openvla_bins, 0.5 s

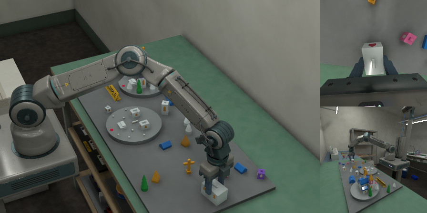R 179 264 1581, 0 80 60, 77 -39 51, 47. Base. Camera 2052, 0 -79 -61

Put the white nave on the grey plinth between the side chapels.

109 73 117 129 103 109 85 128 128 128
